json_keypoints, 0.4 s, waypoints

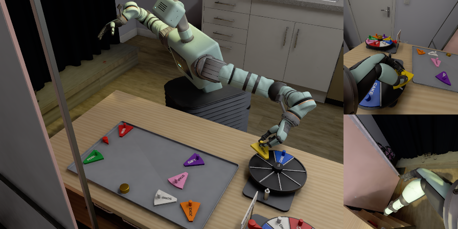R 469 -287 211, 61 68 -42, 58 -74 -34, 81, tips 13 -10 103, 18 89 104, 3 90 105. L 178 697 112, 65 -42 -63, -46 -88 11, 0, tips 12 -32 104, 13 -50 105, 6 -38 53. Base. Camera 824 1358 881, -33 -74 -59, -91 42 -2
{"right": {"points": [396.7, -368.1, 261.1, 440.1, -250.0, 228.1, 498.9, -324.0, 193.7], "thumb": [12.6, -10.3, 103.3], "index": [17.8, 89.0, 104.3], "middle": [3.4, 89.6, 105.3]}, "left": {"points": [99.8, 746.8, 187.5, 173.7, 687.8, 113.0, 182.8, 705.5, 110.7], "thumb": [12.5, -31.7, 104.0], "index": [13.0, -50.5, 105.1], "middle": [5.6, -38.2, 52.9]}, "base": [0.0, 0.0, 0.000]}

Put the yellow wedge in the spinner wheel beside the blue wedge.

{"right": {"points": [396.8, -367.7, 261.1, 440.1, -249.5, 228.3, 499.1, -323.4, 194.0]}, "left": {"points": [67.2, 747.3, 165.3, 139.6, 686.0, 91.1, 149.0, 703.5, 88.6], "thumb": [13.8, -44.6, 98.9], "index": [15.0, -36.9, 100.3], "middle": [5.6, -38.2, 52.8]}, "base": [0.0, 0.1, 0.000]}
